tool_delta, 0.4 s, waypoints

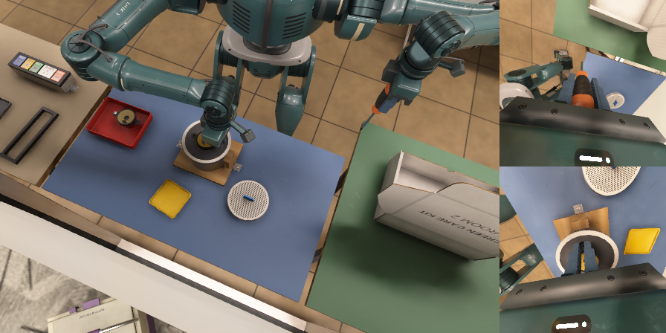R -37 774 390, 0 100 0, -38 0 -92, 8. L 359 617 430, 0 100 0, -32 1 -95, 29. Base. Camera 903, 5 92 38, 100 -5 0

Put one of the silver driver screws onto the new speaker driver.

R499501506500500500498 L500500500500500500471 B500500500
